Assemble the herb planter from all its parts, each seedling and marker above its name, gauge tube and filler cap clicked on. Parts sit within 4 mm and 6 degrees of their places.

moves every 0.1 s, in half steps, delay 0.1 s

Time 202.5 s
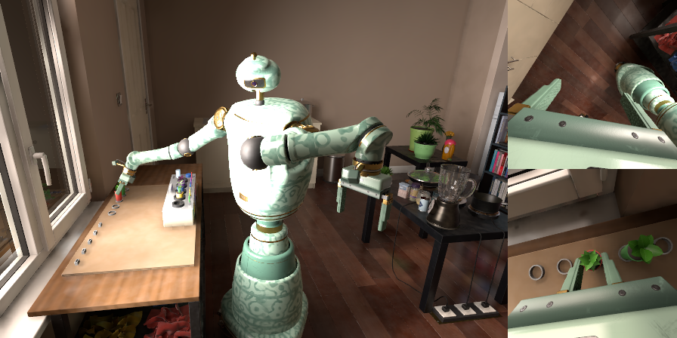C520 R321677644451587493486500599034e418612647 L573597429501600500438501578110e507560453

hold
R500480500
R506460502
R531452508
R558452515499500502500
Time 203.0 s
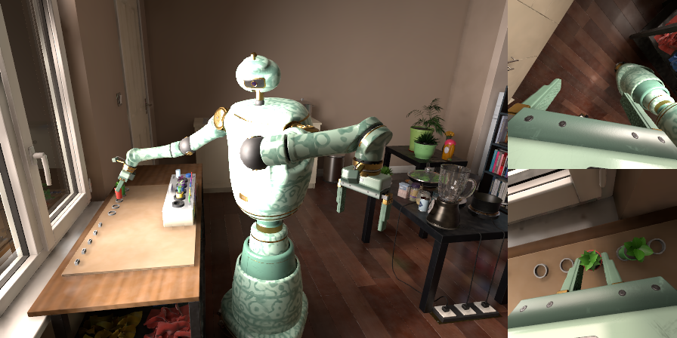C520 R322671645451587493486500599034e420611650 L573597429501600500438501578110e507560453

R578454518
R589458517
R592462516e580486564
R592466516e585500549
R592468520e588504540
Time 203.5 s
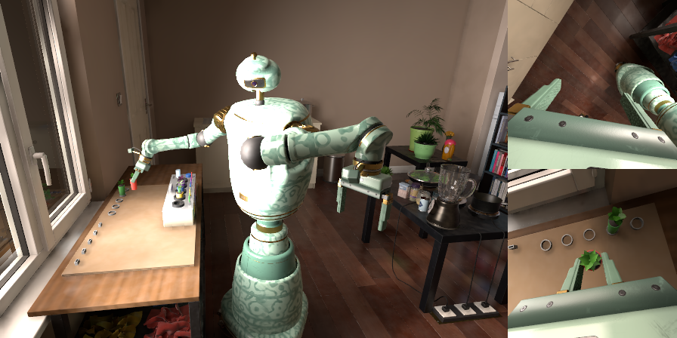C520 R345660650450586493486500599034e439606672 L573597429501600500438501578110e507560453

R594468523e589506530
R593468524
R593472524
R594474523
R596476523
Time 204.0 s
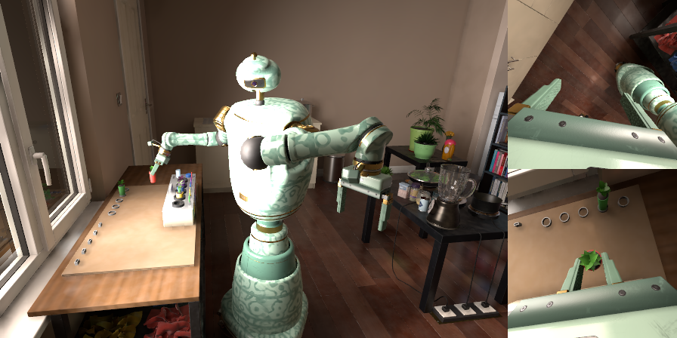C520 R370651656450586493486500599034e464607680 L573597429501600500438501578110e507560453

R597478524
R597480526e602506485
R597484524e603518469
R596492523e600522457
R576506519e579530452
